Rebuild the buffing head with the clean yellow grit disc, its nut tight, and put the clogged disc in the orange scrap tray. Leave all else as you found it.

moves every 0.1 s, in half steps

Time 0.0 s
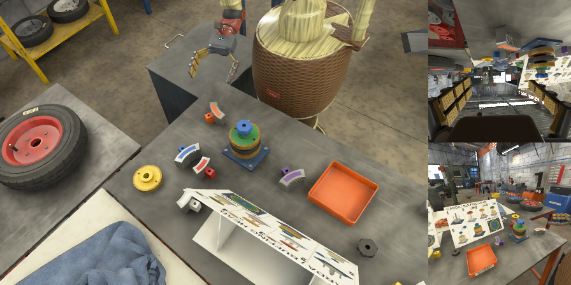C555 R474697455463529412592499461132e496573518

R502496500500500500460
R506490495498494496460
R511482487495484492460
R517468474492472485500
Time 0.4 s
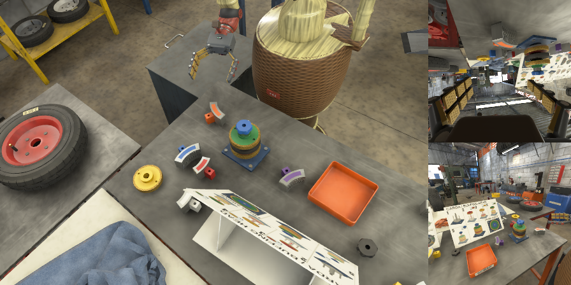C555 R475695453471528409594494468125e496571517

R524454461491458475460
R529440453496446466460
R532432446506438461460
R536428444518436460465
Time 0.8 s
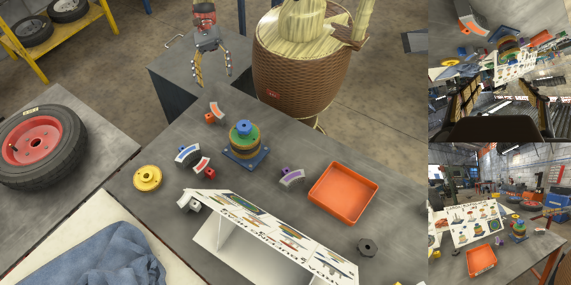C555 R481682443516530406595468506090e497562508

R536426442530438463500
R536424444541444469500
R536424444550450479500
R534426446557456488500
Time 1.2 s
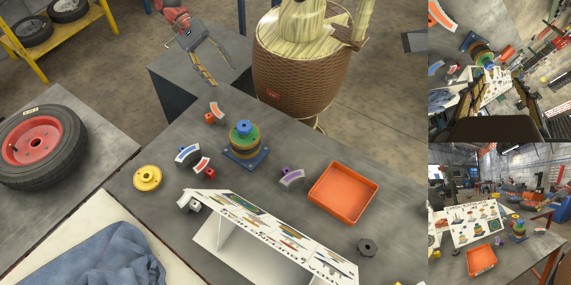C555 R488667431557550434579444525069e507549492

R532426446562464497500
R530424444563474509500
R530424444563482521500
R530426444558490532500
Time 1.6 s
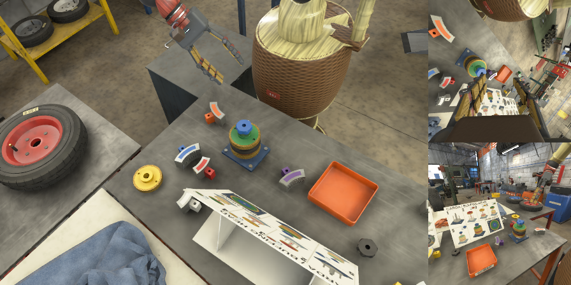C555 R494653419559577477581442511069e524540482

R530428444551500541500
R528428445541508548500
R526426445532516555500
R523432449520520554500
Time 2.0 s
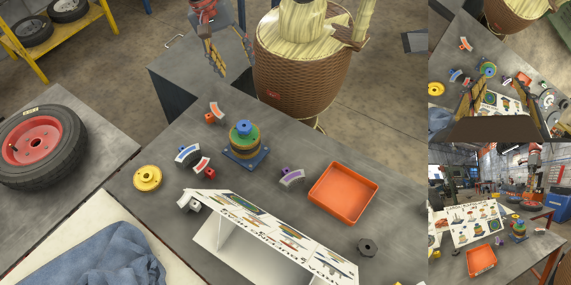C555 R499638407525597500597476492069e542535483

R517440456507522548500
R511456469500518534500
R506470481496512523500
R501486492497508512500
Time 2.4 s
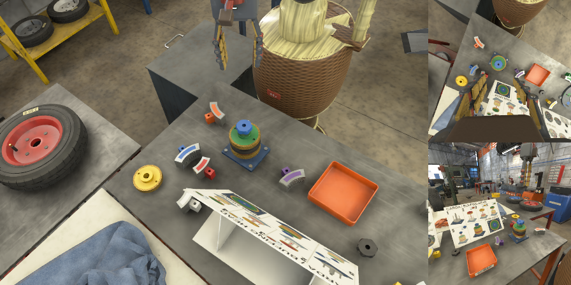C555 R502630400501600500598499481069e551533488

hold
R500496502
hold
hold
hold
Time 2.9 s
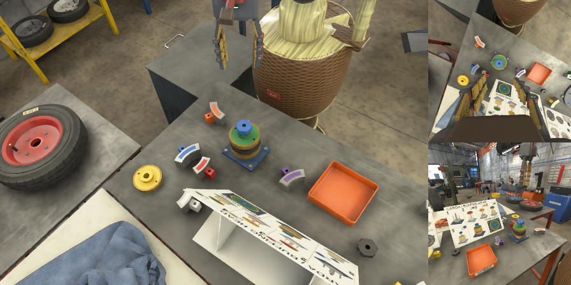C555 R502630400500600500598500480069e551533489

hold
R501496508
hold
hold
hold
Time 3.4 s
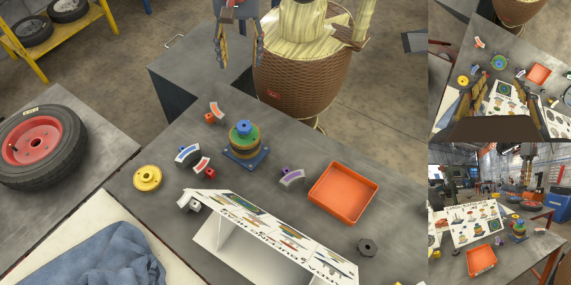C555 R502630400500600500598500480069e551533489

hold
hold
R498504504e497508494
R500514504e497518494
R500526504e497530494
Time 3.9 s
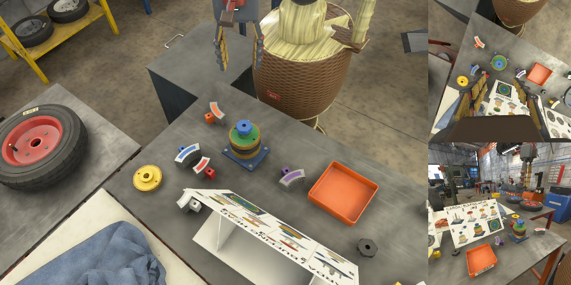C555 R502631400500600500598500480069e551534489

R500534504e497538494
R498542504e495542492
R498548502e495542492
R500546502e495542492
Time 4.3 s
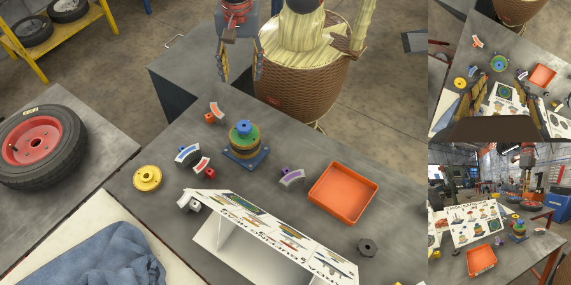C555 R502642400500600500598500480069e551543489

R500540504e497542494
R500536504e498542496
R500534504e498542496
R500536504e497542494
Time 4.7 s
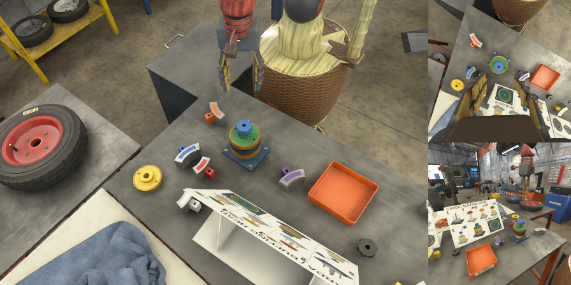C555 R502651400500600500598500480069e551552489

R498536504e497542494
R498540504e497542494
R500538502e497542494
R500538502e497542494
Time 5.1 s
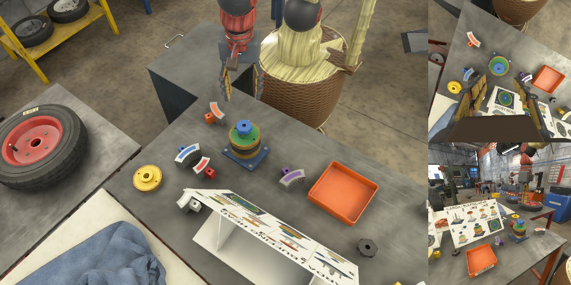C555 R502660400500600500598500480069e551560489

R500536504e497542494
R498538504e497542494
R498538504e497542494
R500538502e497542494
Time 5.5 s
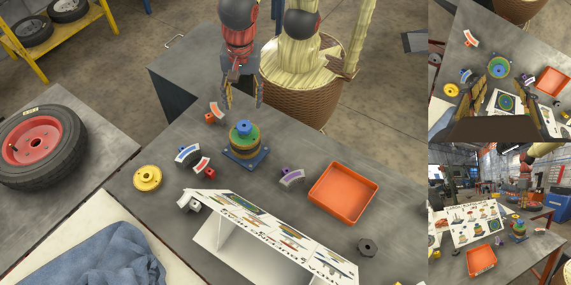C555 R502669400500600500598500480069e551569489

R500536502e497542494
R500536502e497542494
R500536504e498542496
R500540504e497542494
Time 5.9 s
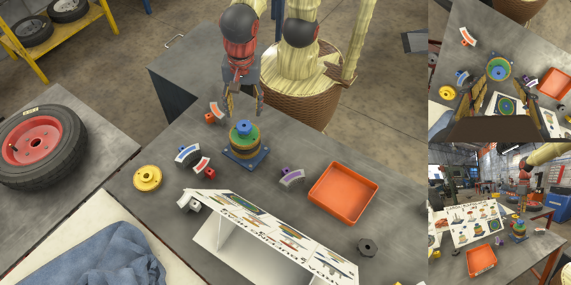C555 R502677400500600500598500480069e551578489

R500538504e497542494
R498534502e498542496
R498524502e500542498
R500516504e498530496
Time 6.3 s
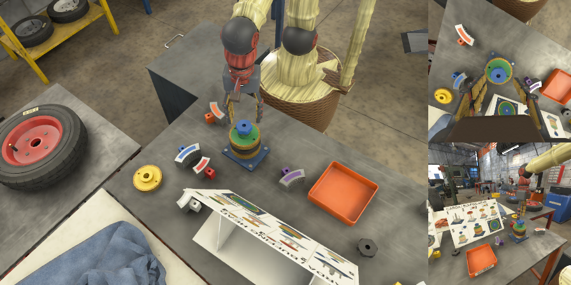C555 R502685400500600500598500480069e551587489

hold
hold
hold
hold
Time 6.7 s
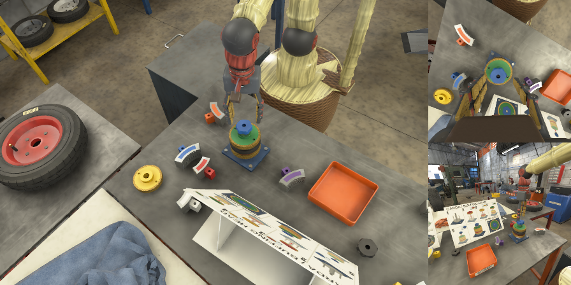C555 R502685400500600500598500480069e551588489

hold
R498508504500498500497
R497522506
R495538507500498500500
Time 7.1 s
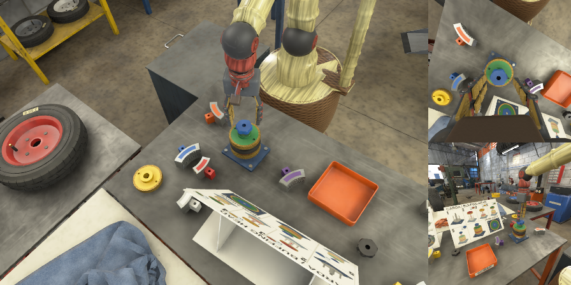C555 R501689401500600500598500481066e551589489

R495544507
R497538506
R500526504498500502469
R500514502
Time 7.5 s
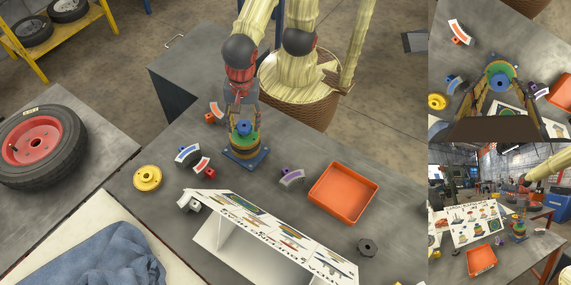C555 R501696401500600500598500481062e550589487

R500506502
hold
hold
hold
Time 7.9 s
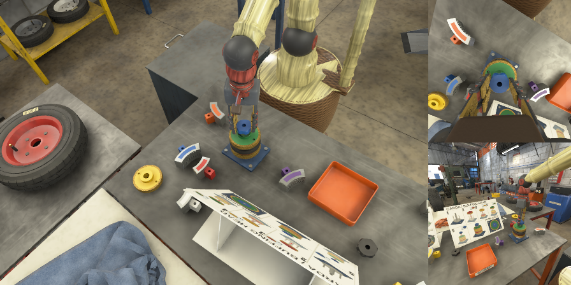C555 R501697401499600500598501481043e550589487

hold
R498498504500470500500
R498498504502436500500
R498498504502412500500
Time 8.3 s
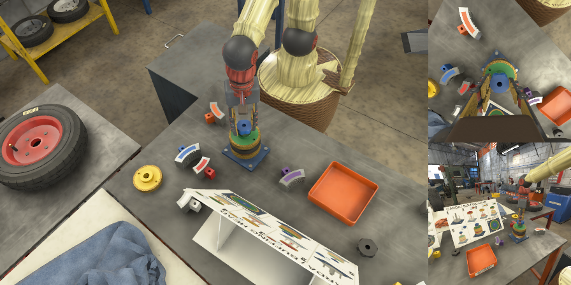C555 R501697401500600500599500511043e550589487

R498498504502398502500
R498498504502390502500
R498498504502388502500
R498498504502388502500
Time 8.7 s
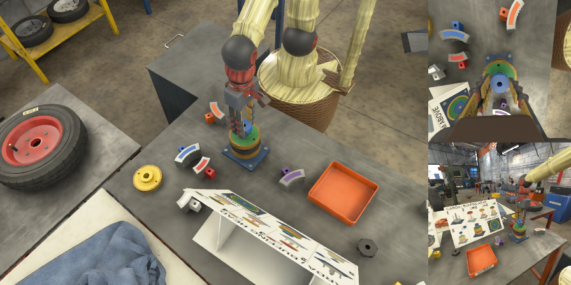C555 R501697401501600500561500579043e550589487

R498498504500390504500
R498498502500390504500
R498498502500388504500
R498498502500388502500
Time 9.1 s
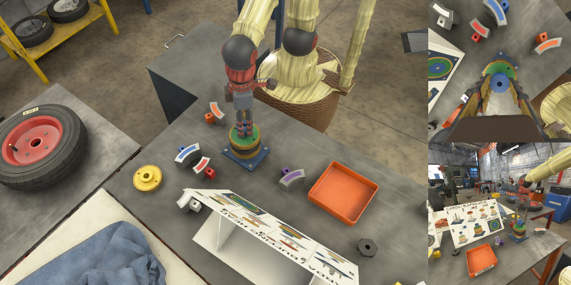C555 R501697401500600500484500599043e550589487

R498498502500388502500
R498498502500388504500
R498498502500388504500
R498498502500388504500
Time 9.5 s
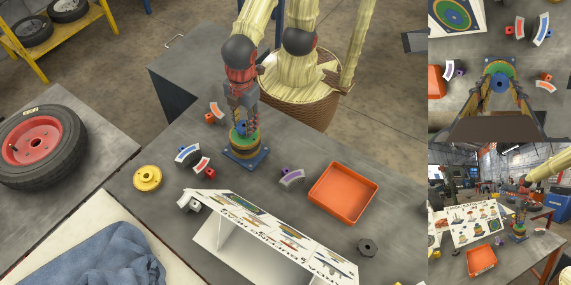C555 R501697402501600500417501555043e550590487

R498498500500390504500
R498498500500390504500
R498498500500388504500
R498498500500388504500
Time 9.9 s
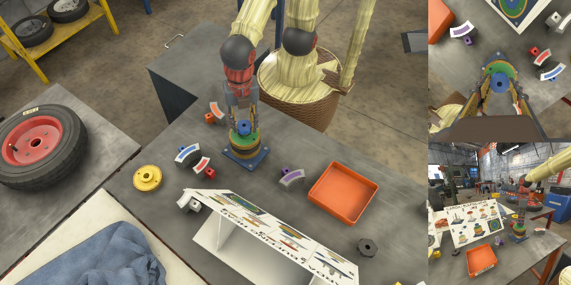C555 R501697402502600500401502487043e549590486

R500498500501388506500
R500498500499388506500
R500498500498388504500
R500498502498390502500
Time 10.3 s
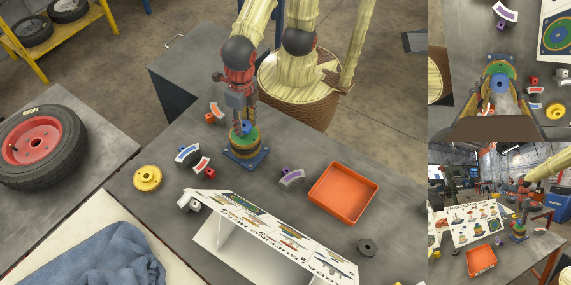C555 R501697402501600501450501413043e549590486

R500498502498390502500
R500498502498388502500
R500498502498388502500
R500498502498390502500
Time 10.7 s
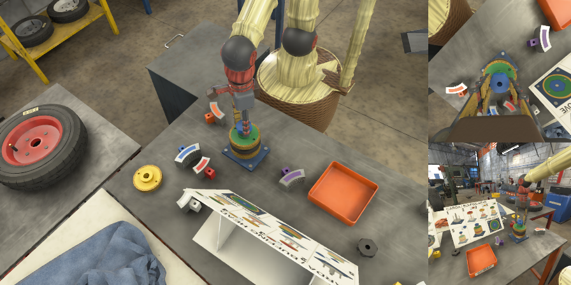C555 R501697401501600501529501404043e549590486

R500498502498396502514
R500498502498422502500
R500498502498456502500
R500498504498482502500
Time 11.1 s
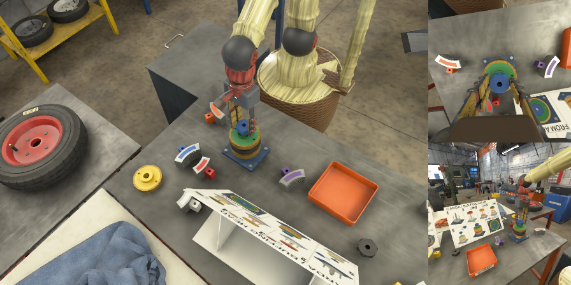C555 R501697401500600500571500429052e550590486

R500496504498494500500
hold
R500498502500500500500
R500498502
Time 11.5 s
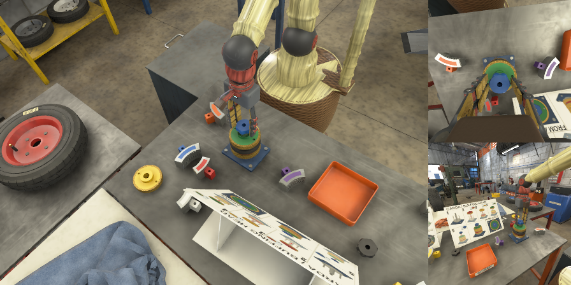C555 R501697401500600500571500430057e550590487

hold
hold
R498496504500530500500
R498496502500562500500
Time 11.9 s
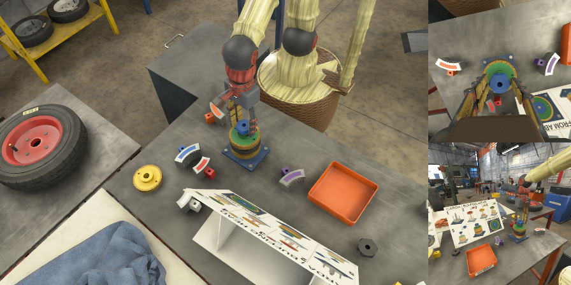C555 R501697401500600500560500420057e550590487

R500496502498588498500
R500498502498602498500
R500498504498608500500
R500498502500608500500
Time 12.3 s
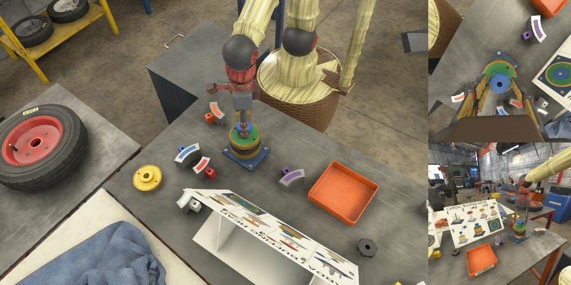C555 R501697401499600500489500401057e550590487

R500496502500608498500
R498496502498608498500
R498498504498608500500
R500498504500608500500
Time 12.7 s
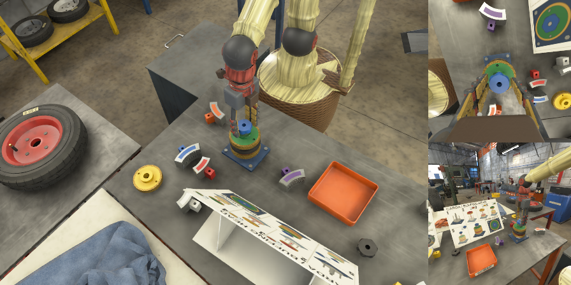C555 R501697401499600500421500439057e550590487

R500496502500610498500
R500496502498610498500
R498498504498608500500
R500496504498608500500
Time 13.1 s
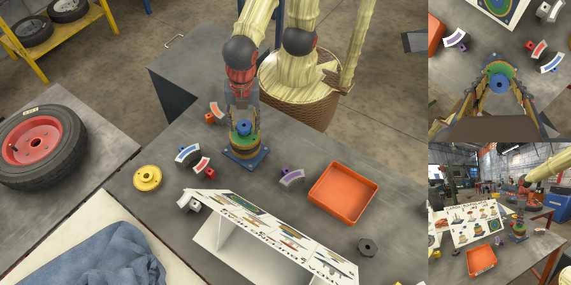C555 R501697401499600500400499505057e550590487

R500496502498608498500
R500496502498608498500
R498498502500610498500
R500496502500610498500
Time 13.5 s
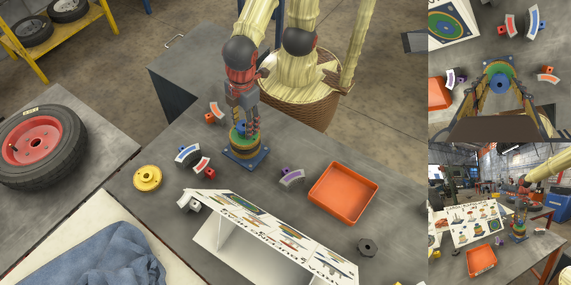C555 R501697401500600500443500582057e550590487

R500496504498608498500
R500496504498608500500
R500496504498608500500
R500498502498608498500
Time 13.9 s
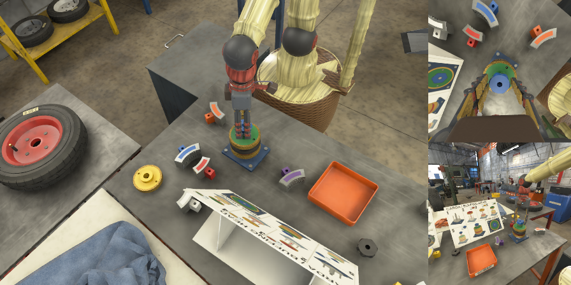C555 R501697401499600500520500598057e550590487

R498498502498608498500
R498496502500610498500
R500496502500610498500
R500498504498602500477
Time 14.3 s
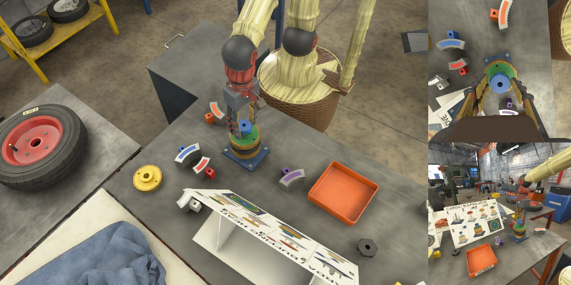C555 R501697401500600500585500553057e550590487

R500498504498574500500
R500496504500542500500
R500496502500518500500
hold
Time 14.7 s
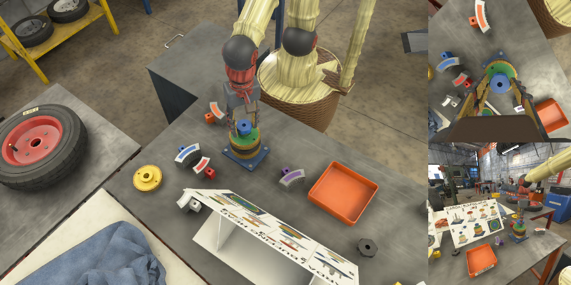C555 R501697401500600500596500527055e550590487

hold
hold
hold
hold
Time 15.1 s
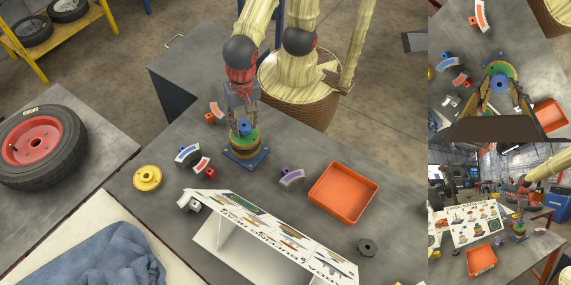C555 R501697401500600500596500527044e550590487

hold
hold
R498498502
hold
hold
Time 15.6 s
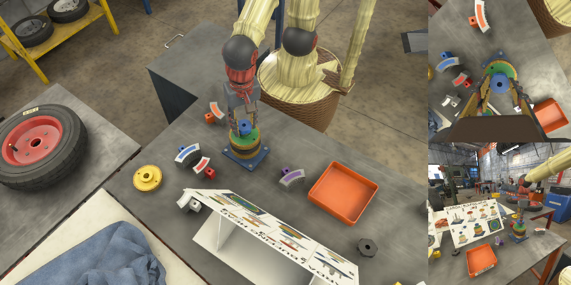C555 R501697401500600500596500527043e550590487

R498498502500470500500
R498498502500438500500
R498498502500414502500
R498498502500398502500
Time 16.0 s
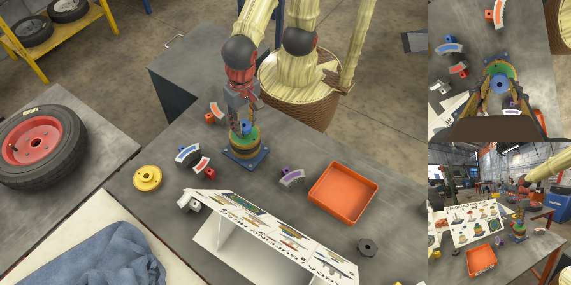C555 R501697401500600500579500561043e550590487

R498498502500390502500
R498498502500390502500
R498498502500390502500
R498498502502390502500
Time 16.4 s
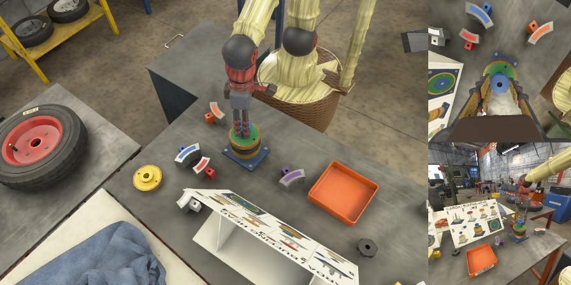C555 R501697401500600500511500599043e550590487

R498498502502390502500
R498498502502390502500
R498498502502390502500
R498498502502390504500
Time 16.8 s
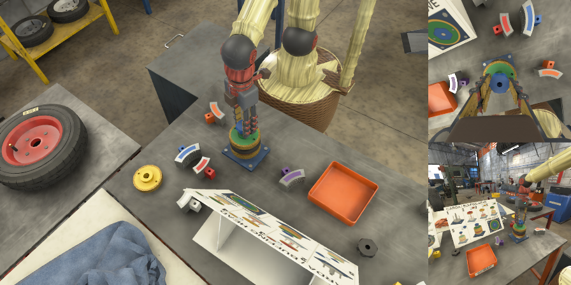C555 R501697401501600500436501576043e550590487

R498498502500390504500
R498496502500390504500
R498496502500390504500
R498496502500390504500
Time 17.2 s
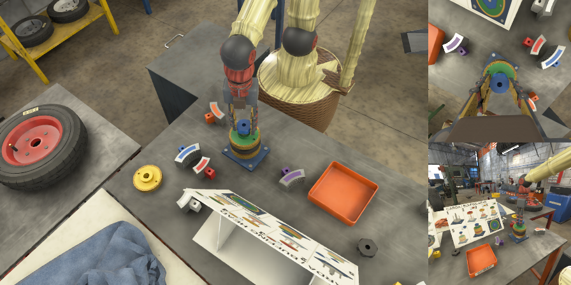C555 R501697401501600500401501516043e550591487

R498496502500390504500
R498496502498390504500
R498496502498392504500
R498496502498392504500
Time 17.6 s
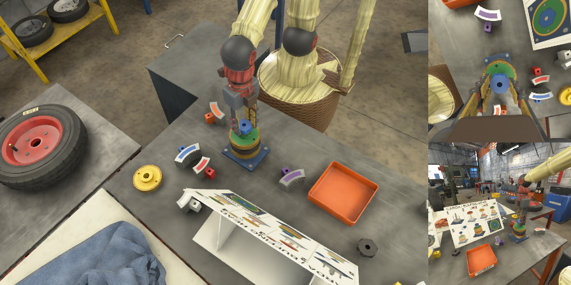C555 R501697401501600501427502431043e549591486

R498498502498390504500
R498498502498390502500
R498498502498392502500
R498498502498392502500
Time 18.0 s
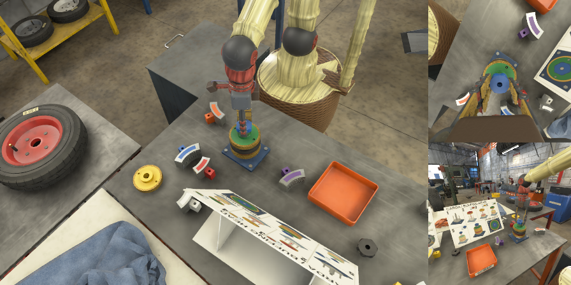C555 R501697401500600501500501400043e550591486

R498498500498392502500
R498498500498396502514
R498498500498424502500
R498498500498458502500
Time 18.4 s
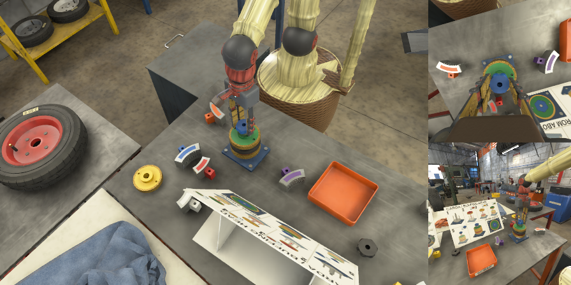C555 R501696401500600500565500424043e550591487

R498498500498482500500
hold
R498496502
hold
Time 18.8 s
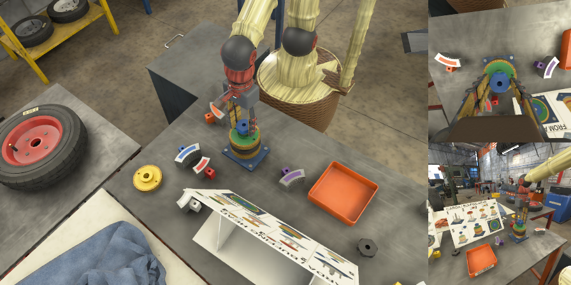C555 R501697401500600500571500430057e550591487

hold
hold
R500498502
hold
Re493490489
